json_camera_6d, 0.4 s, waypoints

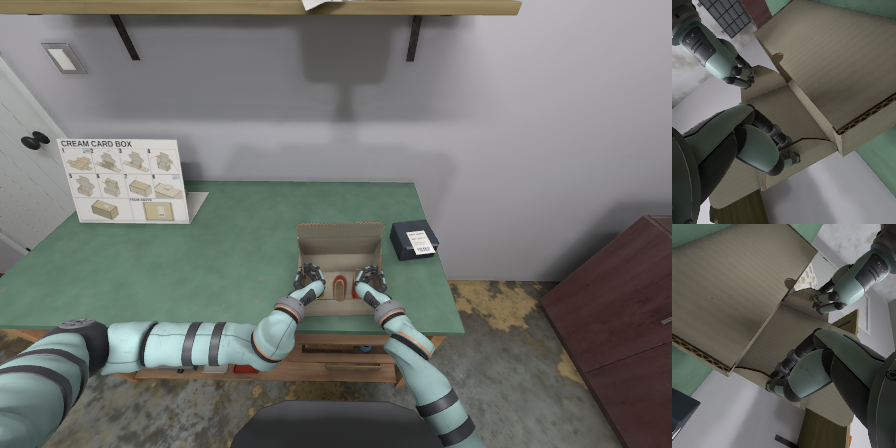R 91 116 618, 28 -55 78, -95 -29 14, 0, tips 12 20 104, 16 29 100, 4 32 102. L -71 112 618, -24 -55 80, -96 24 -13, 0, tips 13 -25 103, 17 -35 103, 4 -36 103. Base. Head 1 44. Camera 1487, 0 -70 -71
{"right": {"position": [0.091, 0.116, 0.618], "rotation": [-0.150, 0.781, 0.607, -0.948, -0.288, 0.137], "gripper": 0.000, "thumb": [0.012, 0.020, 0.104], "index": [0.016, 0.029, 0.100], "middle": [0.004, 0.032, 0.102]}, "left": {"position": [-0.071, 0.112, 0.618], "rotation": [0.116, 0.805, 0.582, -0.963, 0.235, -0.133], "gripper": 0.000, "thumb": [0.013, -0.025, 0.103], "index": [0.017, -0.035, 0.103], "middle": [0.004, -0.036, 0.103]}, "base": [0.000, 0.000, 0.000], "head": [0.012, 0.765]}

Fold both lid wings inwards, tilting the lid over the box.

{"right": {"position": [0.091, 0.142, 0.629], "rotation": [-0.156, 0.638, 0.754, -0.948, -0.312, 0.067], "gripper": 0.000, "thumb": [0.016, 0.044, 0.095], "index": [0.014, 0.019, 0.093], "middle": [0.005, 0.027, 0.098]}, "left": {"position": [-0.071, 0.138, 0.627], "rotation": [0.110, 0.665, 0.738, -0.963, 0.255, -0.086], "gripper": 0.000, "thumb": [0.017, -0.052, 0.091], "index": [0.015, -0.019, 0.093], "middle": [0.005, -0.029, 0.099]}, "base": [0.000, 0.001, -0.001], "head": [0.012, 0.765]}
